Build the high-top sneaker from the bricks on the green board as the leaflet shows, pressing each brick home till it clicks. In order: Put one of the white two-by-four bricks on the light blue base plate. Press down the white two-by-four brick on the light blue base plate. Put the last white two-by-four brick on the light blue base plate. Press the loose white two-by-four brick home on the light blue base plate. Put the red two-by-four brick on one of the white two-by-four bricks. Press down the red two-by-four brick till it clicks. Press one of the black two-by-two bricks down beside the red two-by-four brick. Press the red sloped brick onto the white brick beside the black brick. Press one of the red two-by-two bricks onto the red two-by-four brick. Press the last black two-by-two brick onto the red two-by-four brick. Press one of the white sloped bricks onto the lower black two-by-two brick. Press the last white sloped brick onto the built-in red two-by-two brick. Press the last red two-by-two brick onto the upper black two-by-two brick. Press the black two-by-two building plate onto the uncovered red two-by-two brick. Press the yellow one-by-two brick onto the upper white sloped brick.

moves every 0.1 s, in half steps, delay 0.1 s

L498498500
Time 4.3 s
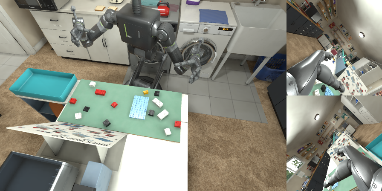C554 R415616444582498443443495418096t515488623i521606624m504606625r487607622l472604602e372683535 L553631386414493450450504586096t515512623i521394624m504394625r487393622l472396602e578705470

R498494500 L498494500
R499482502e496478509 L500484502e500486502
R499468502e496458517 L500468502e501470504
R501456504498500500500e497444521 L500456502498500500500e501458504
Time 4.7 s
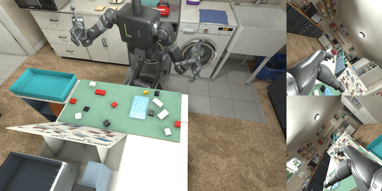C554 R415612444582498443443495418096t515488623i521606624m504606625r487607622l472604602e372678536 L553627386414493450450504586096t515512623i521394624m504394625r487393622l472396602e578702470

R500450502e496440516 L500448502e504454499
R498448500e496440509 L500446500e505452495
R498454499e500446508 L498452499e503454497
R498460499e502452510 L498460499e500458502
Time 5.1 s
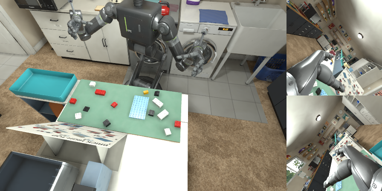C554 R415602445582497443443495418096t515488623i521606624m504606625r487607622l472604602e371666539 L553617386414492450450505586096t515512623i521394624m504394625r487393622l472396602e579692469

R498458499e502452508 L498458499e499458502
R500458498e502450508 L498458500e498458500
R500458498e500450508 L498458499e498458500
R498460499e500452508 L498460499e500458500
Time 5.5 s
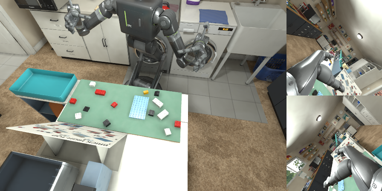C554 R415593445582497443443495418096t515488623i521606624m504606625r487607622l472604602e371656540 L553608386414492450450505586096t515512623i521394624m504394625r487393622l472396602e579683469

R498464499e502458508 L498462499e499460502
R498462499e502456508 L500462498e499458502
R498462499e502454508 L500460498502500500500e499458502
R498462499502500500500e500452508 L498460499e498458500
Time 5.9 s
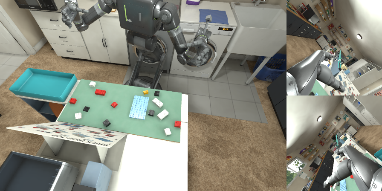C554 R415585444582497443443495418096t515488623i521606624m504606625r487607622l472604602e371647542 L553600386414492450450504586096t515512623i521394624m504394625r487393622l472396602e579674470

R498462499e498452509 L498460499e497458503
R498468499e501456512 L498468499e494464510
R498482499e499470513 L498480500e494476510
Re498484509 L498492500
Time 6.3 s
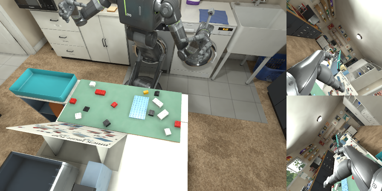C554 R415579444582498443443495418096t515488623i521606624m504606625r487607622l472604602e371638544 L553593386414493450450504586096t515512623i521394624m504394625r487393622l472396602e578667471

hold
hold
hold
hold
B502501503
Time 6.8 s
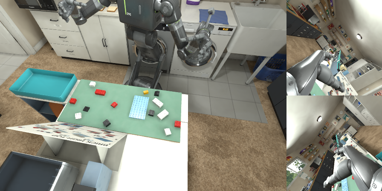C554 R415579444582498443443495418096t515488623i521606624m504606625r487607622l472604602e371637545 L553594386414493450450504586096t515512623i521394624m504394625r487393622l472396602e578667471

B508506514
B518513530
B528520547
B535526558
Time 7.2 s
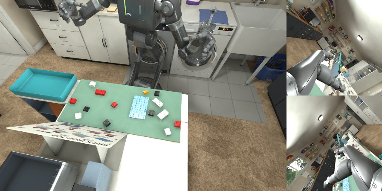C554 R420579436585497448448495415096t515488623i521606624m504606625r487607622l472604602e371637526 L561593386417493445444505583096t515512623i521394624m504394625r487393622l472396602e582667469

B539530565
B539530565
B535526560
B529522550
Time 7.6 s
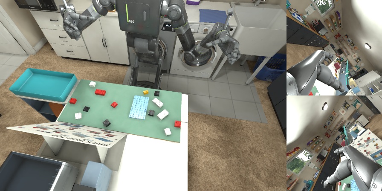C554 R442579400594498465465496406096t515488623i521606624m504606625r487607622l472604602e376637483 L590594378429493430430504571096t515512623i521394624m504394625r487393622l472396602e594667467

B520515534
B509507516
hold
R491496509
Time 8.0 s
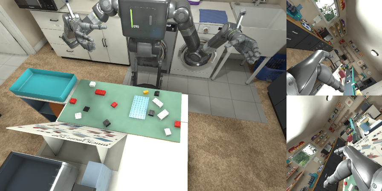C554 R455579388596498473473496404096t515488623i521606624m504606625r487607622l472604602e379637470 L604594378435493424424504565096t515512623i521394624m504394625r487393622l472396602e599667468

hold
hold
hold
hold
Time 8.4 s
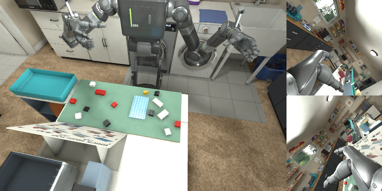C554 R453579389596498473473495404096t515488623i521606624m504606625r487607622l472604602e379637470 L602593380435493424424504565096t515512623i521394624m504394625r487393622l472396602e598667468

hold
hold
E499501
E490514
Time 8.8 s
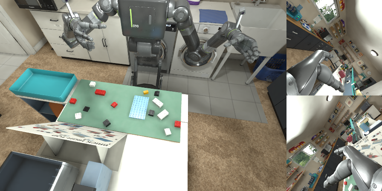C554 R453579389596498473473495404096t515488623i521606624m504606625r487607622l472604602e379637469 L603593379435493425424504565096t515512623i521394624m504394625r487393622l472396602e598667467

E471540
E451567
E441580
E449569
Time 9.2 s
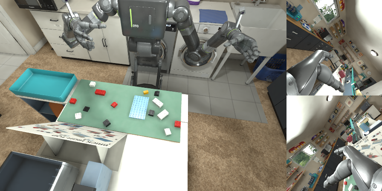C554 R453579389596498473473495404096t515488623i521606624m504606625r487607622l472604602e379637469 L603593379435493424424504565096t515512623i521394624m504394625r487393622l472396602e598667467

hold
hold
hold
hold
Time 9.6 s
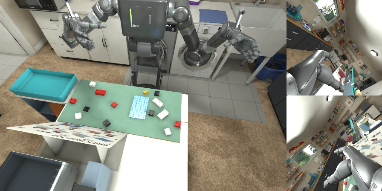C554 R453579389596498473473495404096t515488623i521606624m504606625r487607622l472604602e379637469 L603593379435493424424504565096t515512623i521394624m504394625r487393622l472396602e598667468

hold
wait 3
Ri498500500m500487500r500495501
Ri496500500m500461491r500472499l501485506
Ri495500500m501443468r501440477l505454502
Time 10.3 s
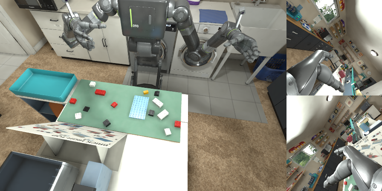C554 R453579389596498473473495404095t515488623i519606624m504591625r487598623l472602604e379637469 L603593379435493424424504565096t515512623i521394624m504394625r487393622l472396602e598667468

Rm502452453r502440452l507436478
Ri498500500m502476459r504464447l506451454
Rm501494478r502491466l504479458
Rl501499476
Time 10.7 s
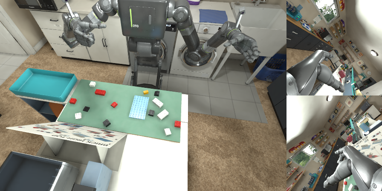C554 R453579389596498473473495404072t515488623i516605624m506544576r490540570l478537567e379637469 L603593379435493424424504565096t515512623i521394624m504394625r487393622l472396602e598667467

Rr500501497l501501495
Rm500500499l501500498
R502496502501498496500r500500499l500500498
R507490503502494489500l500500498e500500498
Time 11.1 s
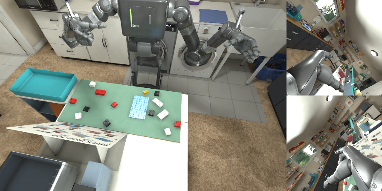C554 R454578389596497474473496404072t515488623i516605624m506544574r490540567l479538561e379637469 L603593379435493424424504565096t515512623i521394624m504394625r487393622l472396602e598667467

R510480508503490481500e500496498
R512472512505484473500l500501499e499496496
R515462516507478462500e501496494
R513454516510476453500e502496491
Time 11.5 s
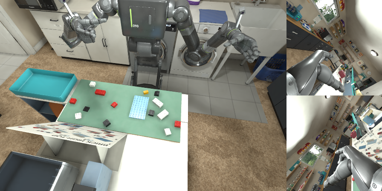C554 R457572392596479484484504401072t515488623i516605624m506544574r490540566l478539559e379637469 L603593379435493424424504565096t515512623i521394624m504394625r487393622l472396602e598667467

R509446519515472446500e501494492
R501442518519468438500e501494492
R488436512522464429500e502494489
R474434505526462422500e502494489
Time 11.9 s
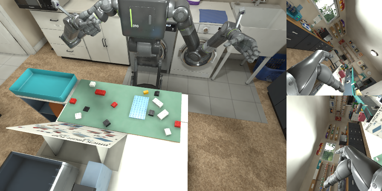C554 R456558396579439499512517402072t515488623i516605624m506544574r490540566l478539559e379635467 L603593379435493424424504565096t515512623i521394624m504394625r487393622l472396602e598667467

R460438493532460417500e502492487
R444446482536460410500
R430460464542460405500
R420478450545462400500e501490486
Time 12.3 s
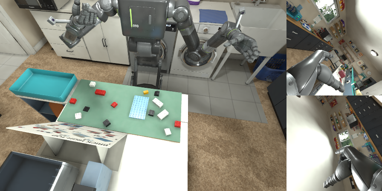C554 R443546392527404494552520417072t515488623i516605624m506544574r490540566l478539559e380634464 L603593379435493424424504565096t515512623i521394624m504394625r487393622l472396602e598667468

R412502433548464398500e498486488
R411528423552468397500e498486488
R411558415556472392500e501488486
R419588413556478394500e500488488
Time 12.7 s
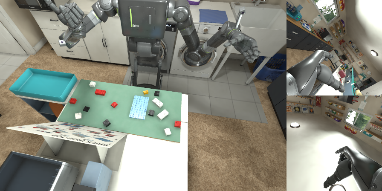C554 R423551375461418458577496437072t515488623i516605624m506544574r490540566l478539559e380631461 L603593379435493424424504565096t515512623i521394624m504394625r487393622l472396602e598667468

R430614419558486396500e500486488
R443634433559496402500e499486486
R456650451560504406500e501486486
R468660471561510410500e502486487
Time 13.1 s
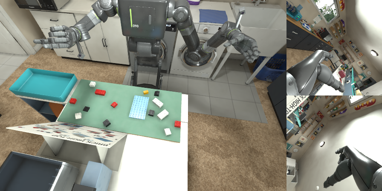C554 R409581360426486434567468433072t515488623i516605624m506544574r490540566l478539559e380629458 L603594379435493424424504565096t515512623i521394624m504394625r487393622l472396602e598667467

R480658493560516418500e502486487
R490654514558524428500e502488487
R496640531556528437500e502488487
R498626543552534442500e502486487
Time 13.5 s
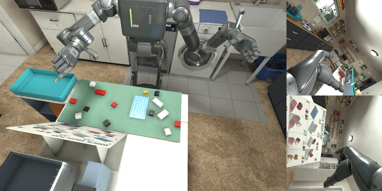C554 R406616362428551454537472411072t515488623i516605624m506544574r490540566l478539559e380626456 L603593379435493424424504565096t515512623i521394624m504394625r487393622l472396602e598667468

R495608550544538449500e500488490
R491586548535542457500e501490492
R489566541524540465500e501492494
R490548534517538472500e501492494
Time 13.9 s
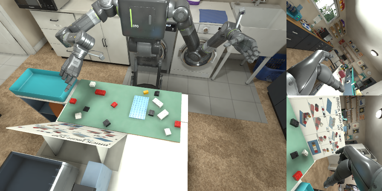C554 R405637373441580490503489401072t515488623i516605624m506544574r490540566l478539559e380624455 L603593379435493424424504565096t515512623i521394624m504394625r487393622l472396602e598667467

R491538530514534479500e503496493
R493528526512526486500e501496496
R495518519508520490500e500496498
R496512513505514493500e500498498
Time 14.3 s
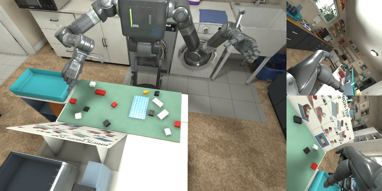C554 R404644380451587508482499402072t515488623i516605624m506544574r490540566l478539559e380624455 L603593379435493424424504565096t515512623i521394624m504394625r487393622l472396602e598667468

R497504507
R498500502502502500500
hold
hold
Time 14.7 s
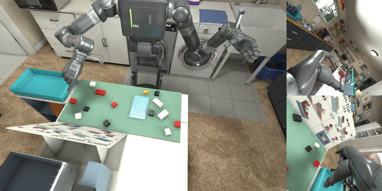C554 R404645380453587510479500402072t515488623i516605624m506544574r490540566l478539559e380623454 L603593379435493424424504565096t515512623i521394624m504394625r487393622l472396602e599667467

hold
R498500500
Li498500500m500512501r500507501l500501501
Li496500500m500543488r500533498l502518507
Li495500500m502559464r502562474l505549500
Lm502546454r502556453l507563474
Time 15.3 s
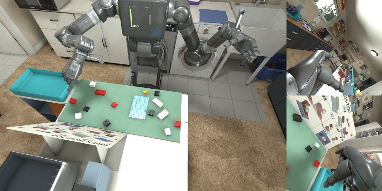C554 R404645380453587510479500402072t515488623i516605624m506544574r490540566l478539559e380623454 L603593379435493424424504565088t515512623i518395624m504422621r487414622l473406607e599667467

Li498500500m502521464r503533451l505545454
Lm501505484r502508471l503517458
Lm500502493l500501479
Lm500501495l501500496
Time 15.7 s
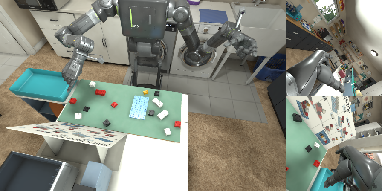C554 R404645380453587510479500402072t515488623i516605624m506544574r490540566l478539559e380623454 L603593379435493424424504565072t515512623i516395624m506456578r490461571l478461564e599667467

R500500502t500505501i500496501 L496500501t500495501i499505501r500499496l501500498
R505504503t500510501i499490501 L492504499500500498500t500490501i499511501
R511510506t500511501i500489501 L486512499501502494500t500488501i500511501
R518518511t500513500i500487500 L479518498500504490500t500487500i500512500l500500499
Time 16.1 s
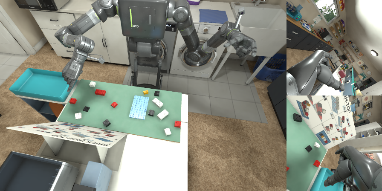C554 R405646381453587510479500402061t515495624i515598625m506544574r490540566l478539559e380624454 L602594379435493425424505565060t515505624i515403625m506457574r490460567l479461560e598668468

R528528517t500512500i500487500 L473522497501506484500t500488500i500513500
R537538522t500513500i500487500 L469522498500508478500t500487500i500513500
R543546527t500504500i500497500 L467526496501510471500t500495500i500503500
R548552530t500508500i500493500m500500499r500500499 L465528496502512469500t500491500i500507500m500500499r500500498l500500499
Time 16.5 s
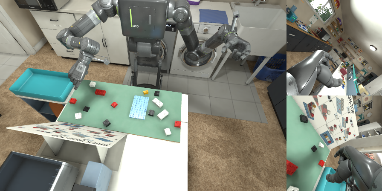C554 R411652385453587510479500402039t515509624i515582625m506544574r490540566l478539559e382629454 L596600378431503428429514569038t515490624i515418625m506457574r490460566l479461560e597668472

R550554531t500503500i500496500m500499500r500501500 L462530495502512465500t500497500i500503500m500499500r500500499l500499500
R548554530t500504500r500501500 L460530495502512465500t500497500i500504500l500499500
R541552525t499500500m500500501r500500501 L457532496501514463500t500498500i500503500m500500501l500500501
R532546521500498500500t500507500i500493500m500500499r500500499l501500499 L457532496501514463500t500492499i501509499m500500498r500500499l500500498
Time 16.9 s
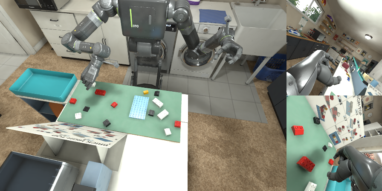C554 R422664391453587510479500402032t515514624i515578625m506543574r490541566l478539559e387636454 L588607378428522434441530575032t515486624i515421625m506456574r490460565l479460560e600666476

R523536514t500499500i500499500m500501500r500499500l501500500 L456532494501512463500t499500500i500501500m500500501r500500501l500501500
R516528509t500506500i500495500m500500499r500500499 L456534494501512463500t500501500i500498500
R507516505t500499500i500504500m500500501r500500501l500500501 L456532494502514465500m500500501
R502510502 L456532494501514463500
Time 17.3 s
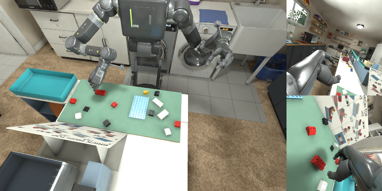C554 R427671394452587510480500402027t515517624i515575625m506544574r490540566l479539559e389640455 L579615377430541441458543580029t515484624i515423625m506456574r490460566l479461559e604664478

R498504500t500498500 L457532496501512463500i500499500
L455534496501512463500
L454532494502512465500
L452532495503514463500
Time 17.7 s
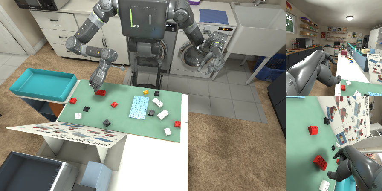C554 R427672394452587510480500402030t515516624i515578625m506543575r490540566l479539560e389640455 L570623376439559448478551583030t515485624i515422625m506456574r490460566l479461560e608660477

L452534495503514463500
L455534496501512463500
L455534496502512465500
L453534496502514465500
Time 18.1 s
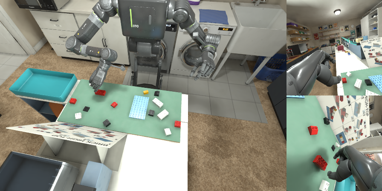C554 R427672394452587510480500402030t515516624i515578625m506543575r490540566l479539560e389640455 L561631375452575454500552585030t515485624i515422625m506456574r490460566l479461560e613656472

L453534496501514463500
L453534496501512463500
L451534497501512463500
L451534497502512465500
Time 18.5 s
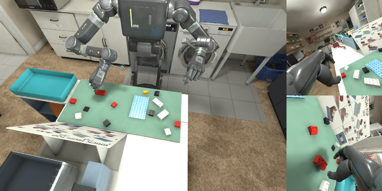C554 R427672394452587510480500402030t515516624i515578625m506543575r490540566l479539560e389640455 L552640374470586459522548585030t515485624i515422625m506456574r490460566l479461560e616651463

L451536497501514463500e490494445
L451536497501514463500
L451536499502514465500
R500500500 L453536498502512465500
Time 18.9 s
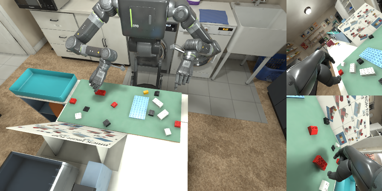C554 R427672394452587510480500402030t515516624i515578625m506543575r490540566l479539560e389640455 L543648374490592462542539582030t515485624i515422625m506456574r490460566l479461560e613651451

L453536498502512465500
L453538500501514463500
L453538500501514463500
L453538500502512465500
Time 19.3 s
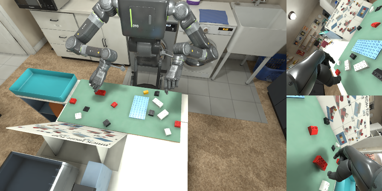C554 R427672394452587510480500402030t515516624i515578625m506543575r490540566l479539560e389640455 L534656374511592463558525578030t515485624i515422625m506456574r490460566l479461560e604653440

L453538500502512465500
L460536501502512467500
L464534501501512471500
L466534502500510476500
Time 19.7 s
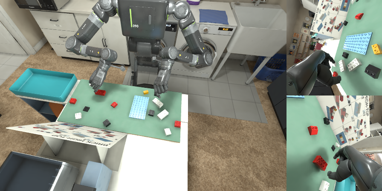C554 R427672394452587510480500402030t515516624i515578625m506543575r490540566l479539560e389640455 L525664373530587462569508572030t515485624i515422625m506456574r490460566l479461560e593656432

L470530501501506484500
L478526502501504492500
L488518502
L494512503500500500500
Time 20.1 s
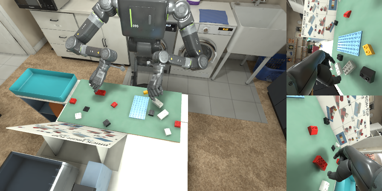C554 R427672393452587510480500402030t515516624i515578625m506543575r490540566l479539560e389640455 L520671373538584461572500569030t515485624i515422625m506456574r490460566l479461560e588658431

L498504500
hold
hold
L500498502
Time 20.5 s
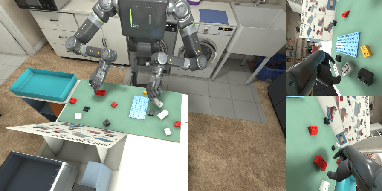C554 R427672394452587510480500402030t515516624i515578625m506543575r490540566l479539560e389640455 L519672373538584461572500570030t515485624i515422625m506456574r490460566l479461560e588658431

hold
hold
hold
R500496502 L503498504
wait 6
L506524499t500498500i500501500
L510550498t500493500i500507500m500500499r500500499l500499499
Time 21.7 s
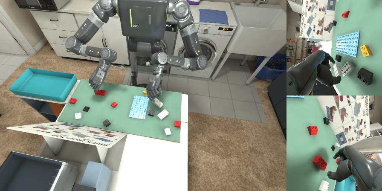C554 R427672394452587510480500402030t515516624i515578625m506543575r490540566l479539560e389640455 L519672373538584461572500570030t515485624i515422625m506456574r490460566l479461560e589658432

L510554500t500498500i500501500m500500501r499500500l500499500
L504540501t500493499i500507499m500500499r500500499l500500499
L500526502t500502500i500498500m500500501r500500501l500500501
R500498502 L500516502
